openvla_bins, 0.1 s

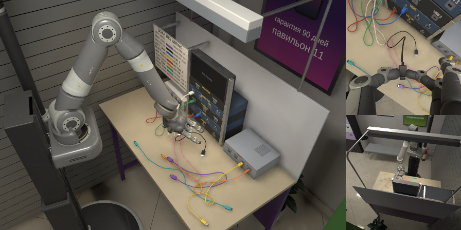R 37 83 1545, 24 46 86, 91 19 -36, 12, tips 0 -20 158, 30 98 176, 0 15 160, -30 103 173. Camera 1338, 0 -73 -69

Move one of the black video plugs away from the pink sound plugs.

115 120 135 128 137 136 0 128 128 128 128 128 128 128 128 128 128 128 128
